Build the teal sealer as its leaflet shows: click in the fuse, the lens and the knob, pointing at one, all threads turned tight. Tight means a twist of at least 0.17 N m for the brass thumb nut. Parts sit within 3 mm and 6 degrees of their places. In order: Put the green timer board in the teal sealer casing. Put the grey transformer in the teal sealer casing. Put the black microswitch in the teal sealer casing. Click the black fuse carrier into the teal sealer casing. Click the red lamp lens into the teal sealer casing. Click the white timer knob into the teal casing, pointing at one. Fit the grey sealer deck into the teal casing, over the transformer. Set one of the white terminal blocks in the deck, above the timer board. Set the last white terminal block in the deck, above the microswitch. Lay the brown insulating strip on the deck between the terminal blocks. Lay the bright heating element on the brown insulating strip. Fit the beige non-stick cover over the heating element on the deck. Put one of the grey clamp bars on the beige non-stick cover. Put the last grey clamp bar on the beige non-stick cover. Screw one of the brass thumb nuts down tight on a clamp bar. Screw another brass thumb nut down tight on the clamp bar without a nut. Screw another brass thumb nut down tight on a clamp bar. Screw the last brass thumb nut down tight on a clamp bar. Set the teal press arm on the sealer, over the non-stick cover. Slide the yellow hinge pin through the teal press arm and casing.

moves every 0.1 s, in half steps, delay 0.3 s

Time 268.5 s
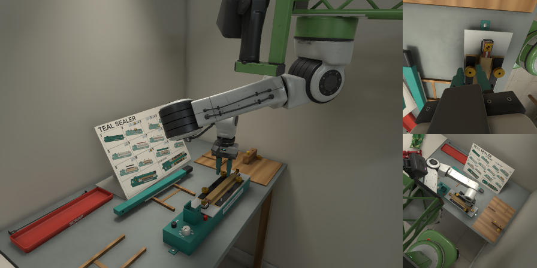C522 R528640480500600500595500468030e490559409

R500500500500394500500
R498500500500394500500
R500500500500394500500
R500498500500394500500e535558482
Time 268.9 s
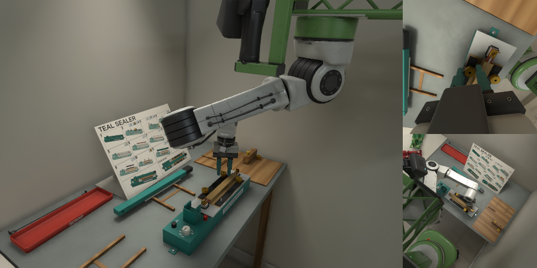C522 R528640480500600500600500508030e492564407

R502500500498392500500
R502500500498392500500
R500500500500394500500e543558488
R500500500500394500500e539548490
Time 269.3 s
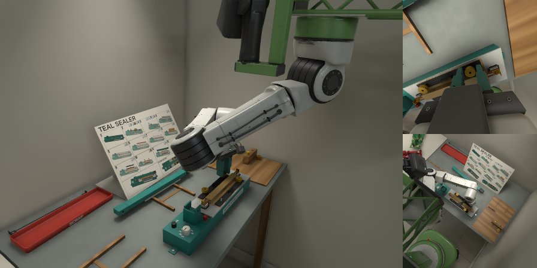C522 R528640480500600500565500576030e499576402

R500500500500394500500e520524495
R500500500500400502484e504504500
R500498500500436502500
R502498500
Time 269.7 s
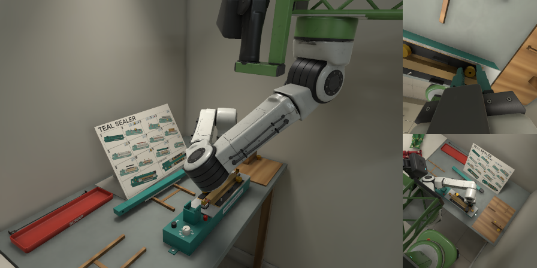C522 R528640480501600500492500600030e508589400

hold
R500500500
hold
hold
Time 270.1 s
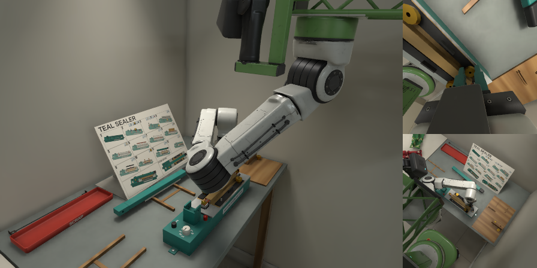C522 R528640480500600500455500589023e509590400

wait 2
R500500500500544500500e476470505
R500500500500588500500
R500500500500606500500
R500500500500608500500e455436517
R500500500500608500500
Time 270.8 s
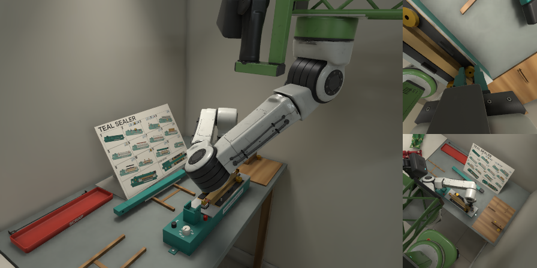C522 R528640480500600500466500594022e507588400

R500500500500606500500
R500500500500606500500e467438524
R500500500500608500500
R500500500500608500500
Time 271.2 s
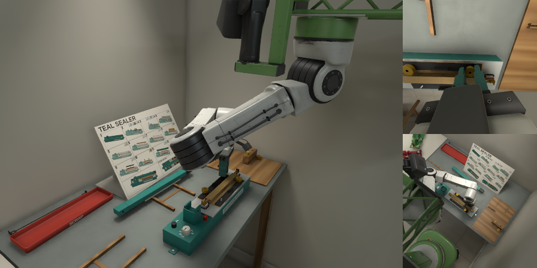C522 R528640480500600500543500590022e498574403

R500500500500608500500
R500500500500608500500e478444533
R500500500500606500500
R500500500500606500500
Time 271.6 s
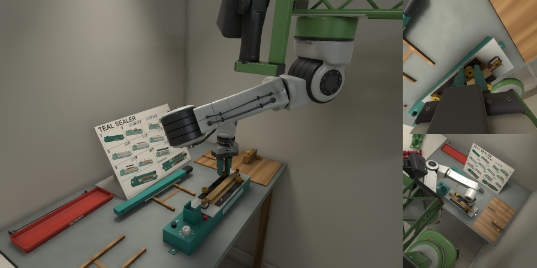C522 R528640480501600500594500533022e491562408

R500500500502600500500e488448533
R500500500502564500500
R500500500500524500500
hold
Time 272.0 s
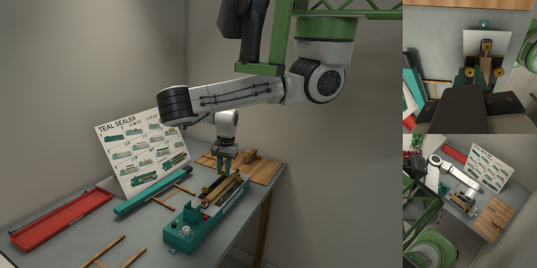C522 R528640480501600500590499457022e487551414

hold
R500500500500544502500
R500500500500588500500
R500500500500606500500
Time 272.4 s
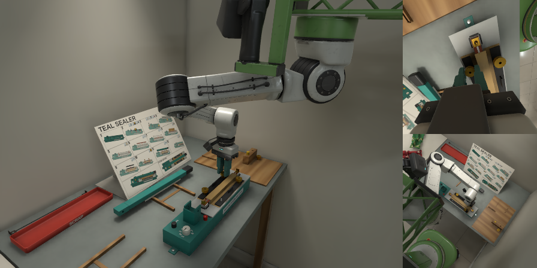C522 R528640480501600500574499433022e486546417

R500500500500606500500
R500500500502606500500e498452538
R500500500502608500500
R500500500500608500500
